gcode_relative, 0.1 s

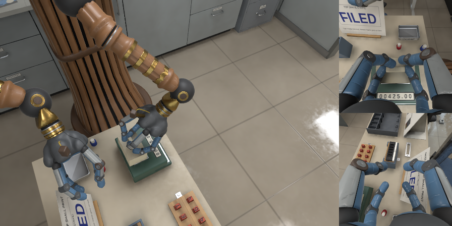R 744 -317 252, 76 4 -65, -42 -73 -54, 61, tips 0 -40 179, 40 0 179, 0 40 179, -40 0 179. L 645 -136 163, -8 -73 -67, -75 -40 53, 34, tips 0 23 170, 12 0 165, 14 -31 173, -31 14 173. Camera 1051 -263 995, -44 33 -84, 57 82 3

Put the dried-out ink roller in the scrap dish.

T1 G91 G1 X0.0 Y0.0 Z0.0 A0.0 B0.0 C0.0 S61.1
T2 G91 G1 X0.0 Y0.0 Z0.0 A0.0 B0.0 C0.0 S62.5
T2 M100 (index) 4.3 0.2 2.6
T2 M100 (middle) -1.8 -2.5 0.5
T2 M100 (ring) -2.5 -1.8 0.5
